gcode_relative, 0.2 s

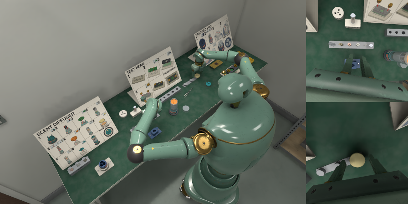R 593 -327 881, 0 0 -100, -17 -99 0, 68. L 465 263 1004, 34 -7 -94, -21 -98 0, 24. Base. Camera -145 656 2090, 50 -35 -79, -63 -78 -6

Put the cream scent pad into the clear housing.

T1 G91 G1 X-0.5 Y0.1 Z0.3 A0.0 B0.0 C0.0 S38.3
